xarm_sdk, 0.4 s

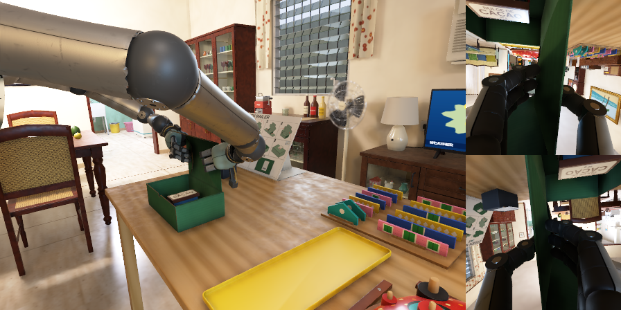R 632 -66 176, 5 93 -37, -100 6 1, 5, tips 0 -10 142, 23 11 146, 0 13 146, -23 17 144. L 625 69 178, 11 -92 -38, 99 12 0, 15, tips 0 16 142, 23 -13 146, 0 -16 146, -23 -28 146. Base. Camera 214 -800 411, 54 80 -25, 82 -57 -4
right.set_servo_cartesian([632.0, -65.6, 175.8, 178.6, 68.2, -94.7])
right.set_gripper_position(34)
right.move_thumb(0.0, -9.5, 141.8)
right.move_index(23.0, 10.8, 145.8)
right.move_middle(0.0, 13.2, 145.6)
right.move_ring(-23.0, 16.9, 144.0)
left.set_servo_cartesian([624.6, 68.8, 178.3, 179.4, 67.5, 96.2])
left.set_gripper_position(99)
left.move_thumb(0.0, 16.3, 142.4)
left.move_index(23.0, -13.1, 145.5)
left.move_middle(0.0, -16.2, 145.6)
left.move_ring(-23.0, -27.9, 145.7)
base.move(0.0, 0.0, 0.0)

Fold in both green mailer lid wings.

right.set_servo_cartesian([632.0, -65.8, 175.9, 179.0, 68.1, -94.3])
right.set_gripper_position(0)
right.move_thumb(0.0, 4.4, 135.7)
right.move_index(23.0, -2.5, 140.1)
right.move_middle(0.0, -0.8, 140.2)
right.move_ring(-23.0, 14.7, 143.2)
left.set_servo_cartesian([624.5, 68.9, 178.3, 179.5, 67.4, 96.3])
left.set_gripper_position(0)
left.move_thumb(0.0, 7.3, 140.3)
left.move_index(23.0, -5.3, 144.3)
left.move_middle(0.0, -8.0, 144.4)
left.move_ring(-23.0, -21.2, 145.7)
base.move(0.0, -0.1, 0.0)
